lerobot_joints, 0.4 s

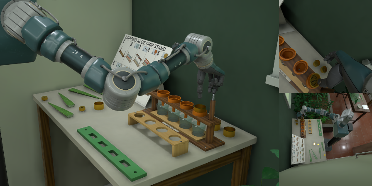R joints 47 44 -30 80 57 -71 -4, 654 -285 174, -1 0 -100, 95 32 -1, 64, tips 15 7 124, 24 86 126, 6 86 126, -10 41 64, -22 40 57. Torso joints 769. Base. Camera -91 -1174 595, 43 83 -35, 89 -46 1
{"j1.pos": 46.8, "j2.pos": 43.6, "j3.pos": -30.4, "j4.pos": 80.1, "j5.pos": 56.9, "j6.pos": -71.0, "j7.pos": -4.0, "grip.pos": 66, "thumb_x.pos": 15.1, "thumb_y.pos": 7.4, "thumb_z.pos": 124.5, "index_x.pos": 24.3, "index_y.pos": 86.3, "index_z.pos": 125.6, "middle_x.pos": 6.3, "middle_y.pos": 86.0, "middle_z.pos": 125.6, "ring_x.pos": -10.1, "ring_y.pos": 41.0, "ring_z.pos": 63.5, "little_x.pos": -21.9, "little_y.pos": 39.8, "little_z.pos": 57.5, "t1.pos": 768.5, "forward.pos": 0.0, "left.pos": 0.0, "turn_left.pos": 0.0}

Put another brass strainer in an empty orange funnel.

{"j1.pos": 49.3, "j2.pos": 37.9, "j3.pos": -32.7, "j4.pos": 77.0, "j5.pos": 41.7, "j6.pos": -71.6, "j7.pos": 15.6, "grip.pos": 67, "thumb_x.pos": 15.2, "thumb_y.pos": 7.5, "thumb_z.pos": 124.5, "index_x.pos": 24.2, "index_y.pos": 86.5, "index_z.pos": 125.6, "middle_x.pos": 6.3, "middle_y.pos": 86.2, "middle_z.pos": 125.7, "ring_x.pos": -9.8, "ring_y.pos": 39.8, "ring_z.pos": 65.8, "little_x.pos": -20.9, "little_y.pos": 38.8, "little_z.pos": 59.5, "t1.pos": 768.5, "forward.pos": -0.1, "left.pos": 0.1, "turn_left.pos": 0.0}
